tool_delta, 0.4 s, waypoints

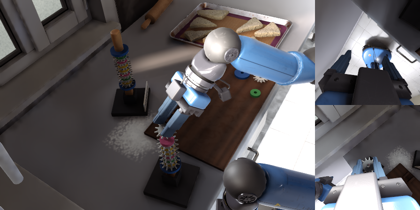R -42 557 469, -61 74 -28, -41 0 91, 34. L 104 736 293, 0 100 0, 14 0 99, 94. Base. Camera 818, -7 72 69, 99 10 0

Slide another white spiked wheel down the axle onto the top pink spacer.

R495499505500500500467 B500500500
